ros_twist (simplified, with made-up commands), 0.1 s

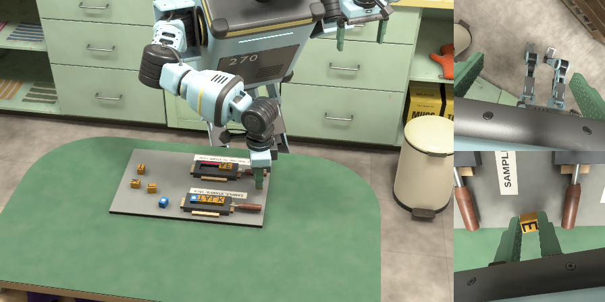R 624 -179 47, -1 0 -100, -97 24 1, 21. L 385 198 246, 0 0 -100, 0 -100 0, 110. Camera 1794 -603 1181, -74 22 -64, 29 96 -2

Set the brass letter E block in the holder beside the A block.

right_twist: {linear: {x: -0.062, y: -0.052, z: 0.071}, angular: {x: 0.00, y: 0.00, z: -0.22}}
right_gripper: {position: 0.000}
left_twist: {linear: {x: 0.000, y: 0.000, z: 0.000}, angular: {x: 0.00, y: 0.00, z: 0.00}}
left_gripper: {position: 0.110}
